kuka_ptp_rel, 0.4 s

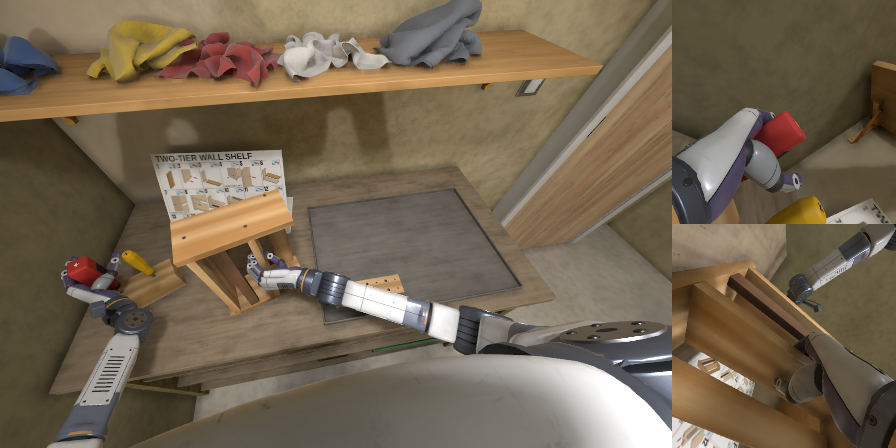R joints 16 21 -60 95 0 5 -66, 494 100 166, 93 37 0, -37 93 0, 9, tips 15 35 123, 21 58 126, 2 59 125, -13 60 122, -28 61 109. L joints 0 31 -8 76 90 45 35, 578 517 184, 99 1 13, 2 -99 -11, 70, tips 15 -4 124, 21 -90 125, 4 -89 125, -13 -90 122, -27 -88 110. Torso joints 872. Base. Head -14 52. Camera 122 -17 737, 60 -15 -79, -24 -97 0

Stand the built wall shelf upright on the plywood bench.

R: PTP_REL {A1 0.30, A2 0.32, A3 -0.03, A4 1.12, A5 0.13, A6 -0.98, A7 0.27}
R: GRIP(0.0)
R: SET_little({little_x 0.5, little_y -1.2, little_z -0.2})
L: GRIP(69.9)
